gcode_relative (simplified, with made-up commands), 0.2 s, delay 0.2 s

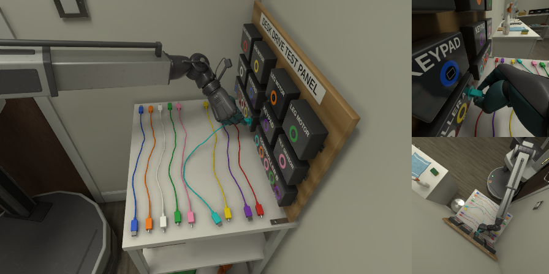R 833 340 91, 64 20 -74, 26 -96 -4, 0, tips 13 36 122, 15 64 122, 7 32 70, -8 29 64, -17 31 57. Base. Camera 778 -288 644, -7 69 -72, 99 13 2

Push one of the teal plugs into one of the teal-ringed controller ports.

G91 G1 X-6.0 Y-1.2 Z4.5
M100 (thumb) -0.3 -3.9 -0.2
M100 (index) -0.1 3.3 0.2
M100 (ring) -0.5 0.0 -1.1
